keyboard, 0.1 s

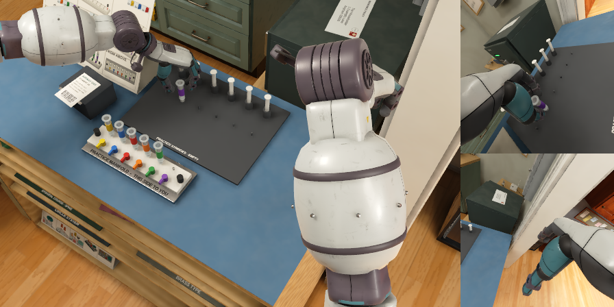R 201 697 546, 0 100 0, 76 0 65, 119, tips 21 -14 152, 30 130 154, 6 130 155. L -166 1112 1023, 0 100 -1, -95 0 -31, 33, tips 21 -31 153, 34 -85 154, 9 -85 154. Base. Camera 1189, -1 82 57, 100 2 0

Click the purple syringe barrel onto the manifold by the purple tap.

L> f3
